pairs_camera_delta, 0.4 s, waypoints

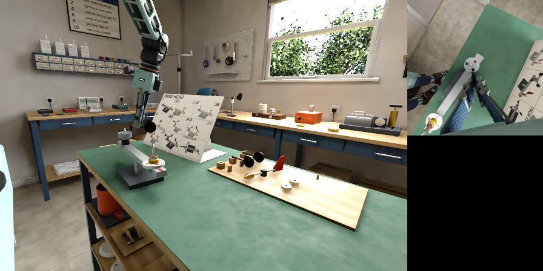R -239 -49 711, -28 93 24, 4 -24 97, 7. Base. Camera 294, 2 -97 -23

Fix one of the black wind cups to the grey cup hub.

position x=-2 y=+2 z=+0 grip=-6
